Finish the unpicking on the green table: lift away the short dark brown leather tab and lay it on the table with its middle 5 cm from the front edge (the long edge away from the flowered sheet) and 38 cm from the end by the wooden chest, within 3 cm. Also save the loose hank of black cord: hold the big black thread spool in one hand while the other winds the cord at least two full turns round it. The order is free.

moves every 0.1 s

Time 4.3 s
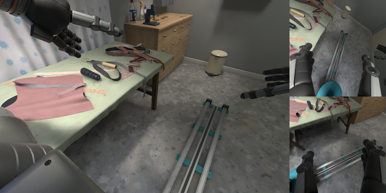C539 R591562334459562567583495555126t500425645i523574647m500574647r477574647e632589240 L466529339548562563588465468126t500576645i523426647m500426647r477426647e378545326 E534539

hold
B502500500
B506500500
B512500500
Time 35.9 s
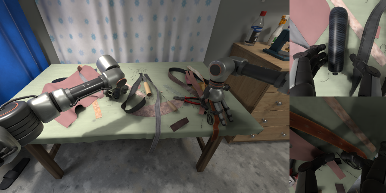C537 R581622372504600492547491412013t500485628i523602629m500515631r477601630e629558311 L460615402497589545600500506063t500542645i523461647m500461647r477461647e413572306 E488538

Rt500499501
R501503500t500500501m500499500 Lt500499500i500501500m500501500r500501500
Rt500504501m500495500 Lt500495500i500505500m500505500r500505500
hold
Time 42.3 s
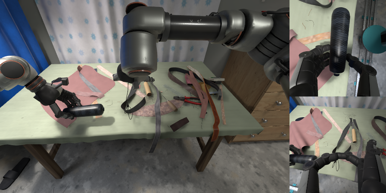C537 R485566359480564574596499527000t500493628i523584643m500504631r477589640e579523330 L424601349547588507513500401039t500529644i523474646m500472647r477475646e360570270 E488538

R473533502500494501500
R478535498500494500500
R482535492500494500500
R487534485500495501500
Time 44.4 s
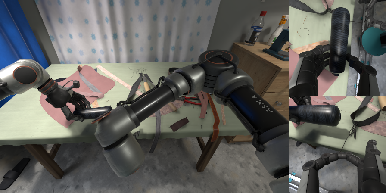C537 R472613329470564571592500539000t500493628i523584643m500504631r477589640e551548336 L436604348548588505511500401039t500529644i523474646m500472647r477475646e364572274 E488538

L534509496500502499500e511505512
L529511497500502499500e510503511
L524512498e509507508
L518513498e508509506
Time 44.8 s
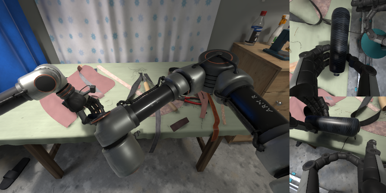C537 R472613329470564571592500539000t500493628i523584643m500504631r477589640e551548336 L449609347548588504508500400039t500529644i523474646m500472647r477475646e368574279 E488538

L514516498500500500500e506508504
R500497500500499500500 L510515499
R501480501501496501500 L506509500
R502463502501493503500 L502503500501500500500
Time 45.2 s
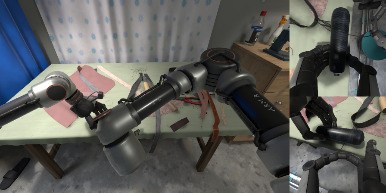C537 R472609329468563570591500541000t500493628i523584643m500504631r477589640e553545336 L454615346548588504508500400039t500529644i523474646m500472647r477475646e371577280 E488538

R502456501501492503500
R502455502501492503500 L499499500500500500500
R502455502500491504500e532474493
R502456502500491504500e533476492
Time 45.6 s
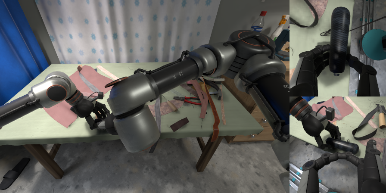C537 R472589330456561566585504553000t500493628i523584643m500504631r477589640e567533334 L454615347548588504508500400039t500529644i523474646m500472647r477475646e371577280 E488538

R502455502501491504500e531479490
R502455502501491504500e531484490
R502455502501492503500
R501455503501492503500
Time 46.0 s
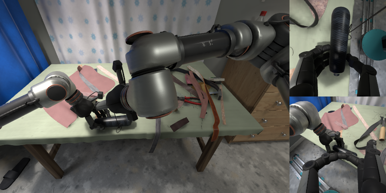C537 R473569331445557560577508563000t500493628i523584643m500504631r477589640e580525330 L454615347548588504508500400039t500529644i523474646m500472647r477475646e370577280 E488538

R501455503501491504500
R502456502501491504500
R502456502501491504500
R501456503501491504500e519495491
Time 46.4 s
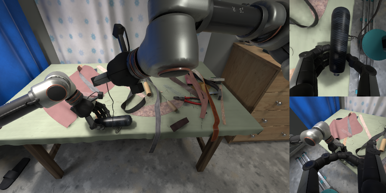C537 R473549331434553553567511573000t500493628i523584643m500504631r477589640e591523326 L454615347548588504508500400039t500529644i523474646m500472647r477475646e370577280 E488538

R501456503501492504500
R502456503501492504500
R502456503501491504500
R502456503501491504500
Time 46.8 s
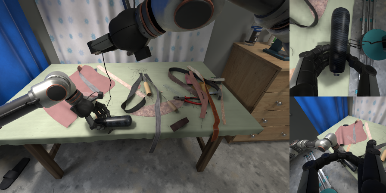C537 R474528332425549544556513582000t500493628i523584643m500504631r477589640e596521324 L454615347548588504508500400039t500529644i523474646m500472647r477475646e370577280 E488538

R501456502501491504500
R501456502501492504500
R501456502501492503500
R501456502501491504500e494495500
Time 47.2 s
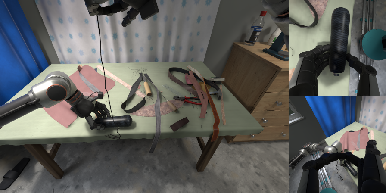C537 R474508333417544535545514588000t500493628i523584643m500504631r477589640e595521324 L454615347547588504508500400039t500529644i523474646m500472647r477475646e370577280 E488538

R501456503501491504500
R501456503501492504500
R501456502501492504500
R501459502501492504500
